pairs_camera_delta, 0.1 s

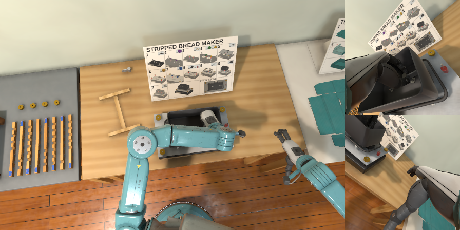R 432 155 996, 1 32 95, -12 -94 32, 96, tips 15 -36 106, 21 129 107, 4 130 108. L 145 39 1066, -4 29 96, 36 89 -26, 9, tips 15 -34 124, 24 -58 125, 6 -58 126. Base. Camera 1195, 0 -32 -95

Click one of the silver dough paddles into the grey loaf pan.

R: position x=+0 y=+0 z=+0 thumb thumb_x=+0 thumb_y=+0 thumb_z=+0 index index_x=+0 index_y=-1 index_z=+0 middle middle_x=+0 middle_y=+0 middle_z=+1 | L: position x=+0 y=+2 z=+5 rotation rx=+0.3 ry=-0.7 rz=+0.2 grip=-9 thumb thumb_x=+1 thumb_y=-17 thumb_z=-6 index index_x=-2 index_y=+8 index_z=-3 middle middle_x=+0 middle_y=+9 middle_z=-5 | base forward=+0 left=+0 turn_left=+0.0
